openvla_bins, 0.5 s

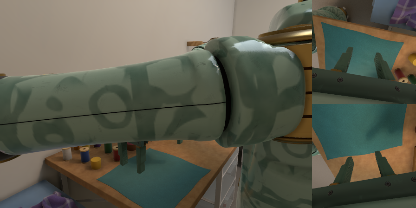R 54 112 691, 1 96 27, -80 -15 58, 49. L -62 155 537, 1 96 27, -79 -15 59, 50. Base. Camera 1238, -1 -96 -26

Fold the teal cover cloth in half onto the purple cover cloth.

132 169 138 128 130 128 115 130 168 140 128 130 128 109 128 128 128
